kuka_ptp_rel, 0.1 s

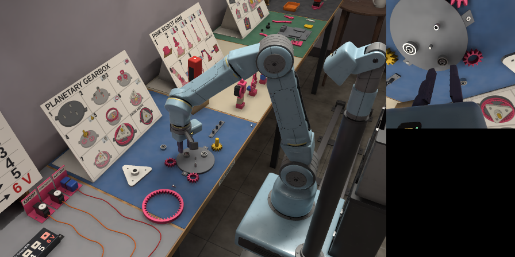R joints -7 13 12 118 -19 57 26, 440 121 48, 0 0 -100, 34 94 0, 29. Torso joints 326. Base. Camera -79 922 900, 40 -67 -62, -87 -50 -1

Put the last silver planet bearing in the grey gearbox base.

PTP_REL {A1 0.08, A2 1.74, A3 -0.29, A4 -2.86, A5 -0.70, A6 1.35, A7 -0.74}
